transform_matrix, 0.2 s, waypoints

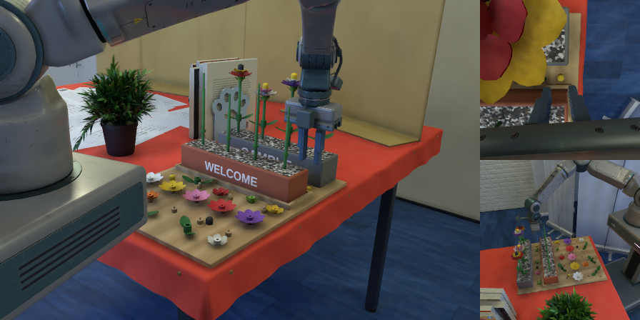R 617 -240 96, 7 -1 -100, -18 -98 0, 25. Base. Camera -351 -485 442, 86 37 -34, 40 -91 4
matrix: 0.981 -0.180 0.071 0.617 -0.180 -0.984 -0.009 -0.240 0.071 -0.004 -0.997 0.096; gripper: 0.025
base: 0.000 0.000 0.000

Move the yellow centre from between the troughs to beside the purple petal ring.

matrix: 0.981 -0.182 0.073 0.619 -0.182 -0.983 -0.009 -0.241 0.074 -0.004 -0.997 0.064
